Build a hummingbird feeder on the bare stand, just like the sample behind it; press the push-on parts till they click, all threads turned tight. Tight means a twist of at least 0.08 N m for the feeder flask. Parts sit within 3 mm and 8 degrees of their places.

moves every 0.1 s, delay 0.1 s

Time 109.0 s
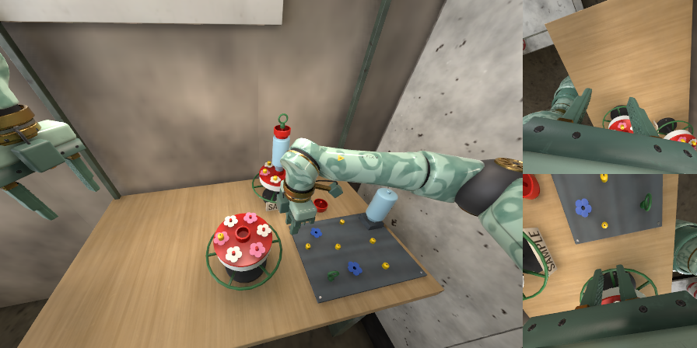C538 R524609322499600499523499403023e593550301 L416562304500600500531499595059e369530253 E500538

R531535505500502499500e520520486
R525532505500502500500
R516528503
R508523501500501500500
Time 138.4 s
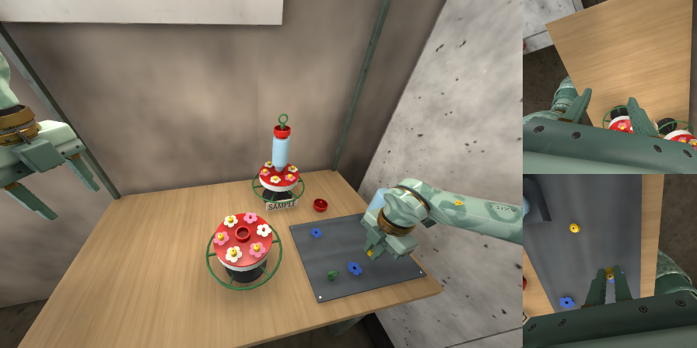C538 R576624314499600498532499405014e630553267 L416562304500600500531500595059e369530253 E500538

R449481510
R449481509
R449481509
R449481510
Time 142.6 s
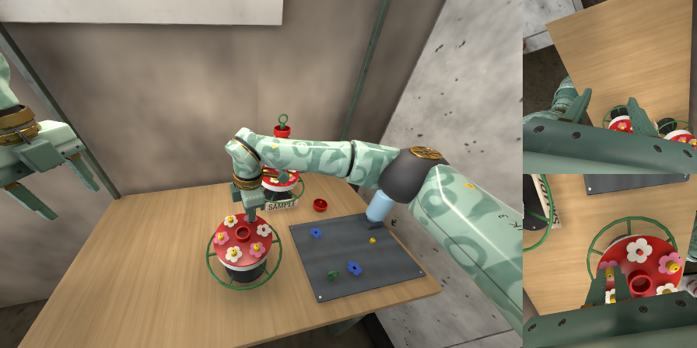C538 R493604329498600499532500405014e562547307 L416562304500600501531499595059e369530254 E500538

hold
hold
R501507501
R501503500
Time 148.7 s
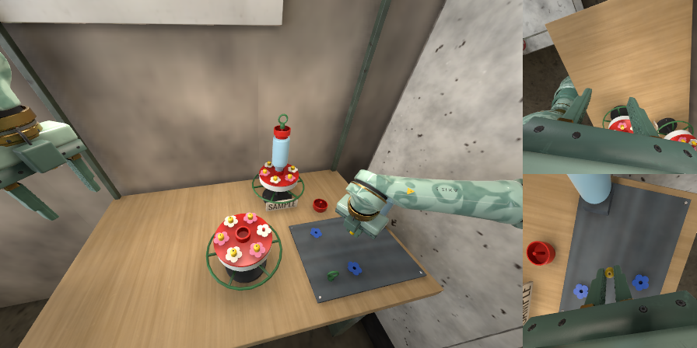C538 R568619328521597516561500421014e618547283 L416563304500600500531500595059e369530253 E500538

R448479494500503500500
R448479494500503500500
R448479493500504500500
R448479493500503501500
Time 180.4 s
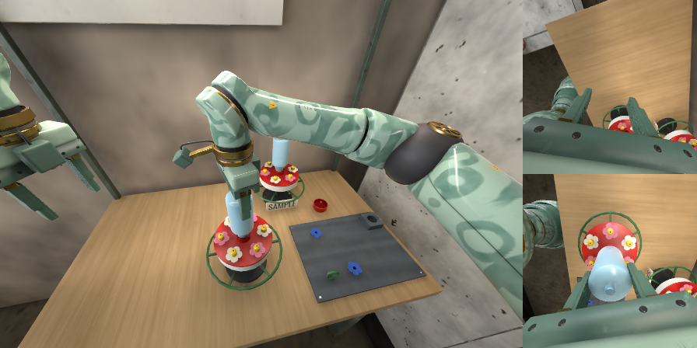C538 R489578316499600499463501593057e559537306 L416563304500600500531499595059e369530253 E500538

R500500499500543501508
R499500499500522501500
hold
hold
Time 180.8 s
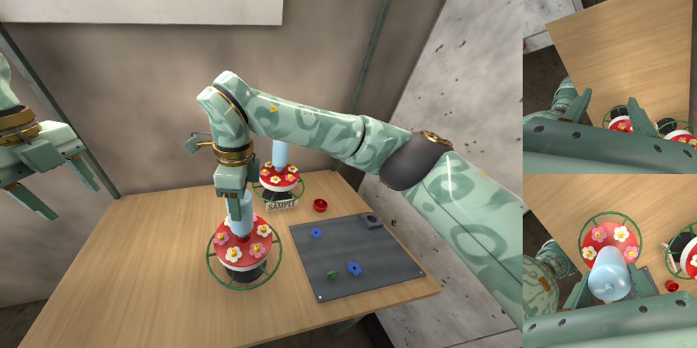C538 R489578316498600499509502600057e559540307 L416563304500600500531500595059e369530253 E500538

hold
hold
hold
R501498499
R501497499
R500496499
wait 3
R500498499500500500512
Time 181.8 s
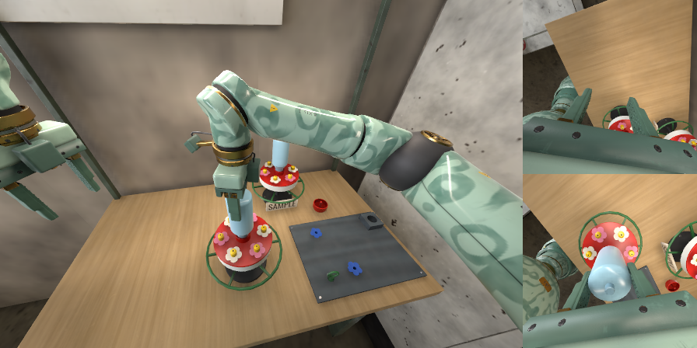C538 R489578316498600498510502600057e559540307 L416562304500600500531500595059e369530253 E500538

R501498499500500500518
R501493499
R500484500
R500471500
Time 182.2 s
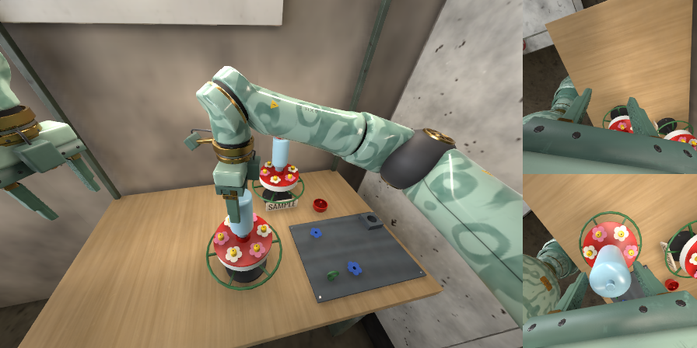C538 R489576316498600498510502600075e559539307 L416563304500600500531500595059e369530253 E500538

R500463499500497500500
R500473499501478500500
R500490499501458500500
R501499500500448500500e502490498
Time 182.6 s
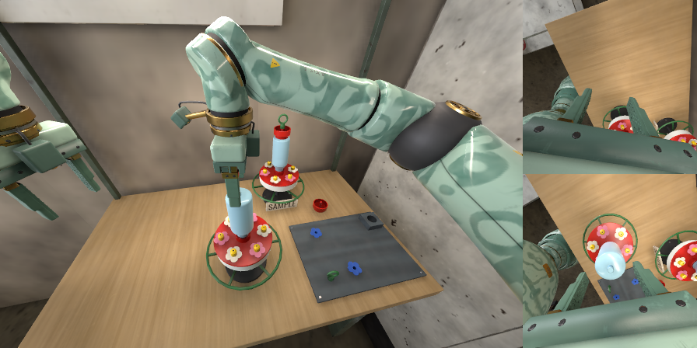C538 R489565316498600499488501599075e558530305 L416563304500600500531499595059e369530254 E500538

R501500500500446499500
R501499500501446500500
R500499499501446500500
R500499499500446500500e501493498
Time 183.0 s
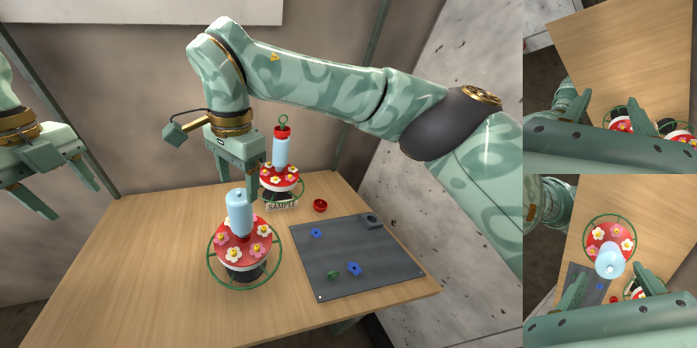C538 R489565316499600499421499561075e559525304 L416563304500600500531500595059e369530254 E500538

R500500500500445500500
R500500500501445500500
R500499500501446500500
R500499499500446500500
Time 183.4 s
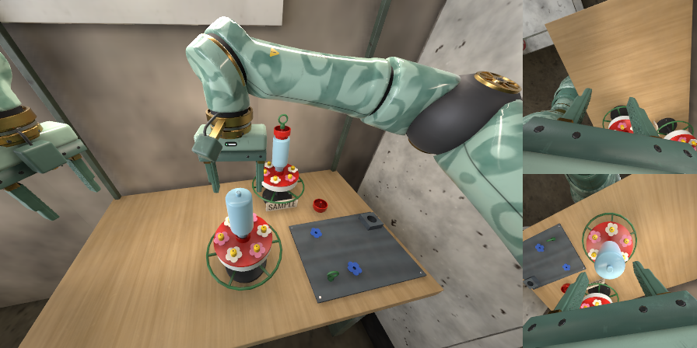C538 R489565316499600499401499486075e559522303 L416563304500600500531500595059e369530253 E500538

R501500499500446500500
R501499500500446500500e502495498
R502498500501449500500
R508492498500468500500
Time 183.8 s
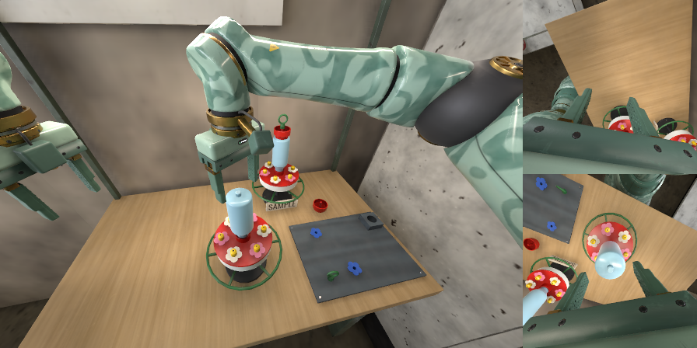C538 R489565316499600498440498420075e560518302 L416563304500600500531500595059e369530253 E500538

R516486497
R529489498500501500500
R539498501500504500497
R540512511500505500500
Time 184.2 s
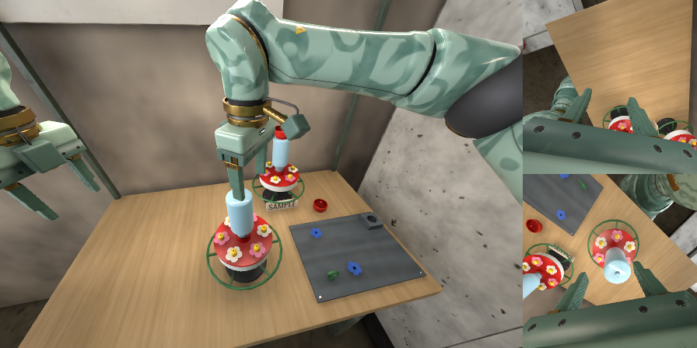C538 R498561316499600499455499411075e566515301 L416563304500600500531499595059e370530253 E500538

R535525522500506500500
R531532528499506499500
R531532529499506499500
R531532528500505500500
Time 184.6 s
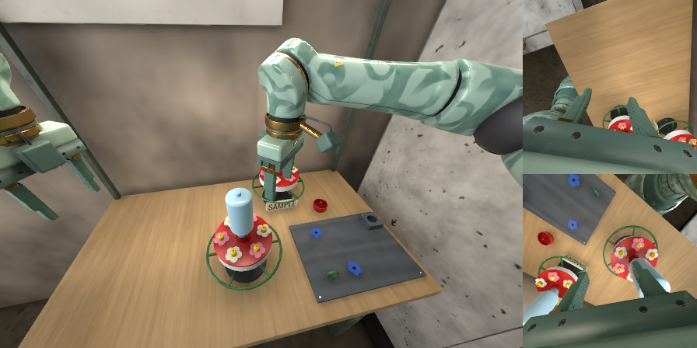C538 R512572325499600498448498415072e580521301 L416563304500600500531499595059e369530253 E500538

R531532527500505500500
R531531528501506499500
R531531529501506499500
R531532528500505500500
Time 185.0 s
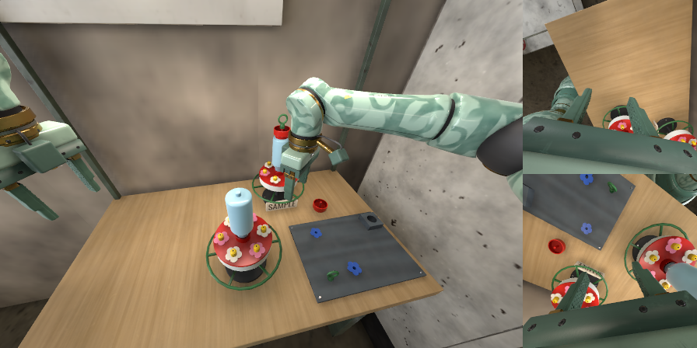C538 R523584336499600498442498419072e587529301 L416563304500600500531499595059e369530253 E500538

R531532528500505500500
R532532528501506500500
R531531528501506500500
R531531528501505500500
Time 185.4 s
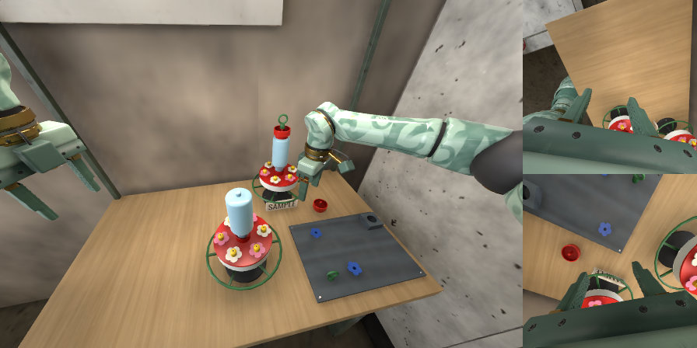C538 R538599349498600498435498424072e591537301 L416563304500600500531499595059e369530253 E500538

R530531528500505499500
R530532527500506499500
R529532527501506500500
R526530524501505500500
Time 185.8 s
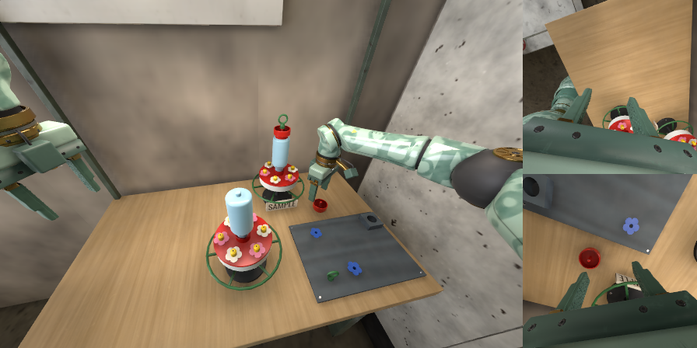C538 R551613361499600497429497430072e590545302 L416563304500600500531499595059e369530253 E500538

R521528519501504500500
R512525512
R505521506501502500500
R500513502
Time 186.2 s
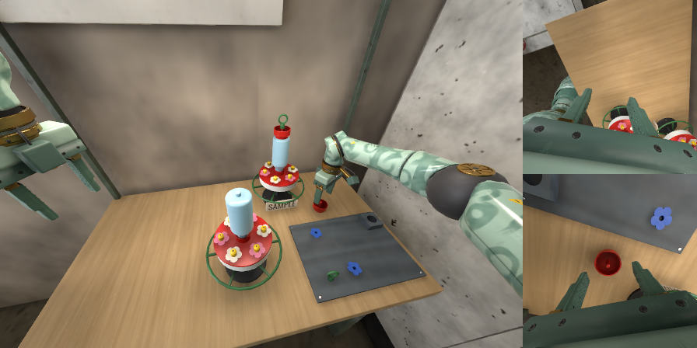C538 R559625368498600498425497433072e585553303 L416563304500600500531499595059e369530253 E500538

R499504501
hold
hold
R500507500
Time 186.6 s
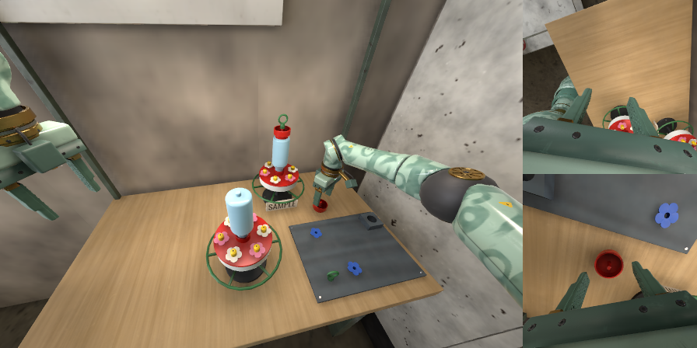C538 R559627369498600498425498434072e583555304 L416563304500600500531499595059e369530253 E500538

R500515501
R499519501
R500519501
R500516500
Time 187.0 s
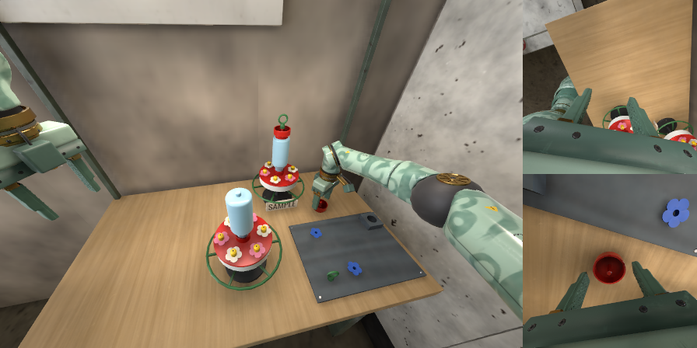C538 R559634369498600498425498434072e581558304 L416563304500600500531500595059e369530253 E500538

R500513499
R499507499
hold
R500499500
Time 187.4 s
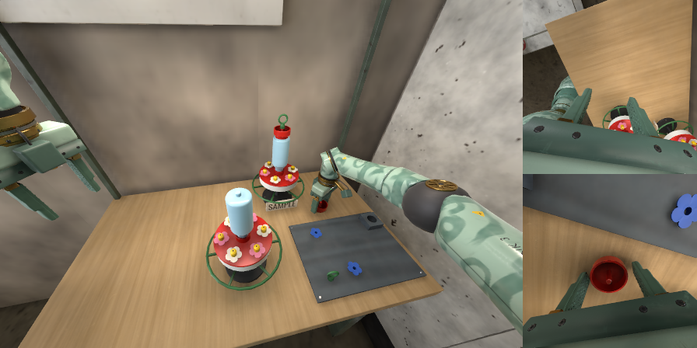C538 R559638369498600498425498434072e578562304 L416563304500600500531500595059e369530253 E500538

R501499500500499500460
R500499500500499500460
R500500500500500500460
R500499500500500500490
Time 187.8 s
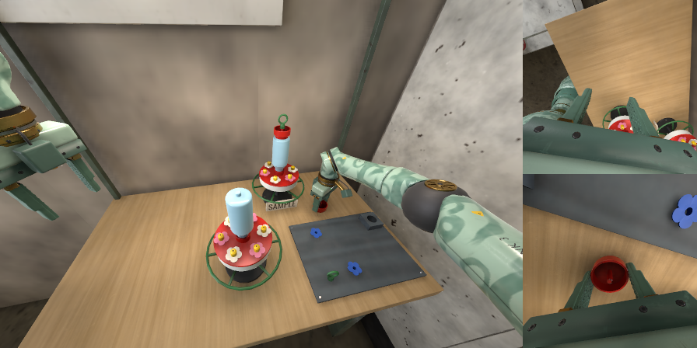C538 R558638369498600498425498434054e578562304 L416563304500600500531500595059e369530253 E500538

R500497499500500500490
R500486499501500500490
R499474498
R496461496500496500500
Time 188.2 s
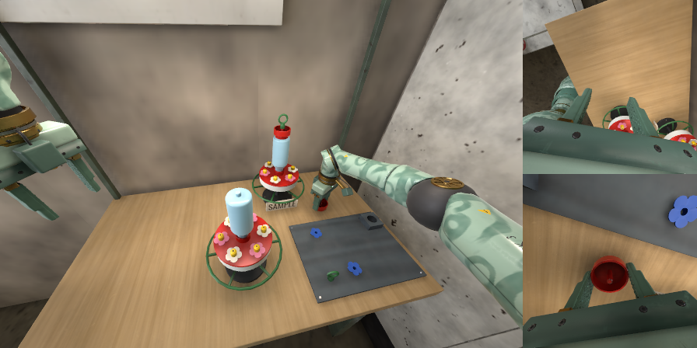C538 R558635369499600499425498434054e580560303 L416563304500600500531500595059e369530253 E500538

R493454493499491500500
R491450492499489500500
R490448490499489500500e511473498
R489447490499489500500
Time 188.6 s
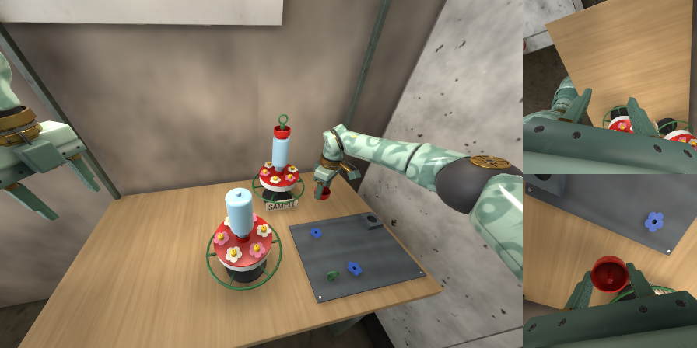C538 R555616367499600499434499425054e586549303 L416563304500600500531500595059e369530253 E500538

R489447490500489500500
R488447490500488500500
R489448490499488500500
R489448490499489500500
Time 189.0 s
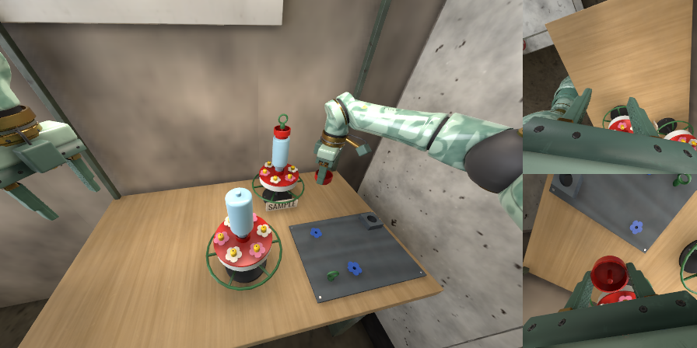C538 R551593363499600500447499415054e589537302 L416563304500600500531500595059e369530253 E500538

R489447490499489500500
R488447489500489500500
R485449488500489500500
R480454484500489500500
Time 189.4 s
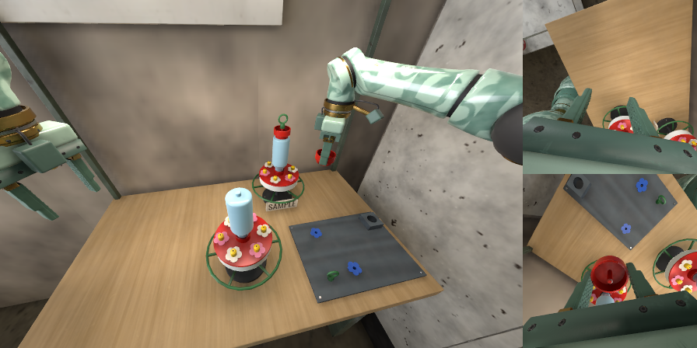C538 R546571358499600499462499408054e587524300 L416563304500600500531500595059e369530253 E500538

R474460479499489500500
R468471473499489500500
R462481469500488500500
R459491467500488501500
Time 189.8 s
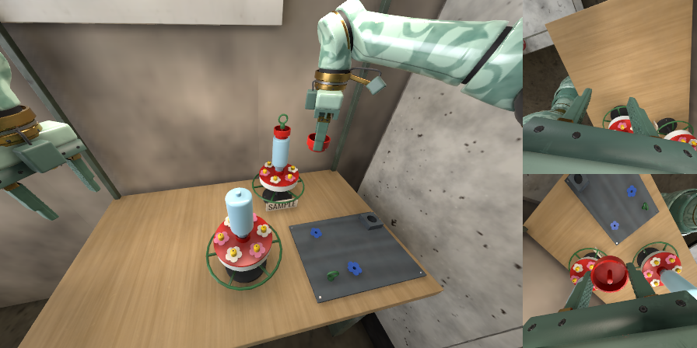C538 R534556349499600499478499402054e583513297 L416563304500600500531500595059e369530253 E500538

R458497466500489501500
R458500466499489500500
R458501465499489500500
R458500466500489501500
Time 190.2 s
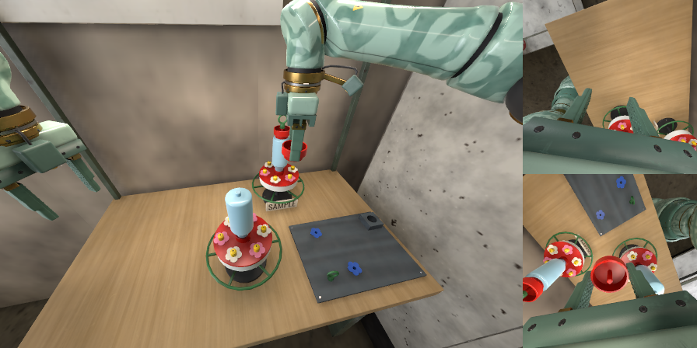C538 R517555334500600499495499400054e578511297 L416563304500600500531500595059e369530253 E500538

R459501467500489501500
R463502469500490501500
R467503473500491501500
R476507481500494500500
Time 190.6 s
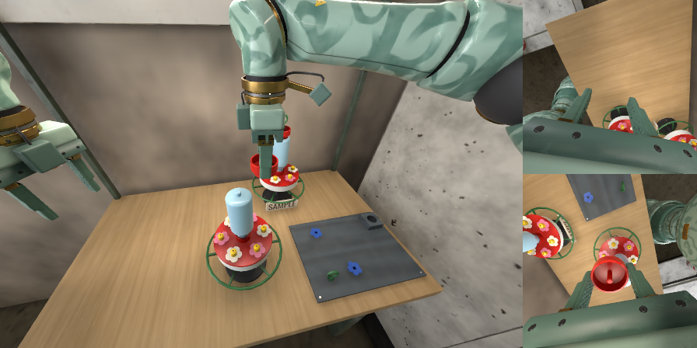C538 R501556321499600499510499401054e570510298 L416563304500600500531500595059e369530253 E500538

R485511488499496500500e491510505
R493508494
R499503498
hold
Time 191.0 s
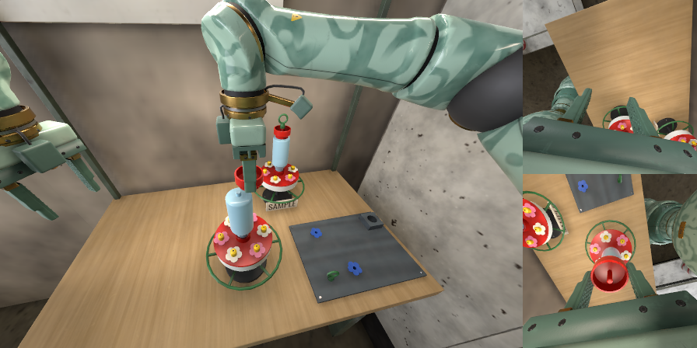C538 R495559316499600498515498401054e565512300 L416563304500600500531500595059e369530253 E500538

hold
R494501499
R488504499
R485505498501500499500
